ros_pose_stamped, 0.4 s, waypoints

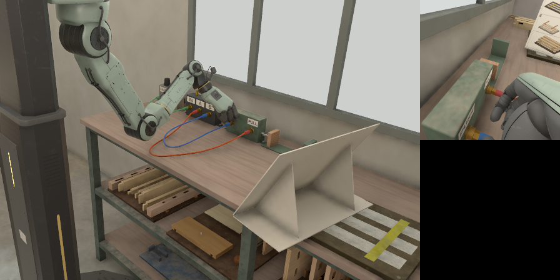R 710 -19 75, 42 6 -91, 0 -100 -7, 14, tips 22 33 128, 23 80 130, 8 53 89, -13 49 79. Base. Camera -524 -1090 694, 66 63 -40, 70 -71 5
pose: {position: {x: 0.7099, y: -0.0193, z: 0.0750}, orientation: {x: -0.977, y: 0.010, z: -0.212, w: 0.035}}
gripper: {position: 0.0137}
thumb: {thumb_x: 0.0220, thumb_y: 0.0333, thumb_z: 0.1285}
index: {index_x: 0.0231, index_y: 0.0796, index_z: 0.1304}
middle: {middle_x: 0.0081, middle_y: 0.0525, middle_z: 0.0885}
ring: {ring_x: -0.0134, ring_y: 0.0486, ring_z: 0.0791}
base: {forward: 0.0000, left: 0.0000, turn_left: 0.000}

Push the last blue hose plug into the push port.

pose: {position: {x: 0.7078, y: -0.0197, z: 0.0814}, orientation: {x: -0.977, y: 0.011, z: -0.208, w: 0.035}}
gripper: {position: 0.0140}
thumb: {thumb_x: 0.0221, thumb_y: 0.0334, thumb_z: 0.1285}
index: {index_x: 0.0230, index_y: 0.0795, index_z: 0.1304}
middle: {middle_x: 0.0081, middle_y: 0.0525, middle_z: 0.0888}
ring: {ring_x: -0.0134, ring_y: 0.0487, ring_z: 0.0789}
base: {forward: 0.0007, left: 0.0000, turn_left: -0.001}
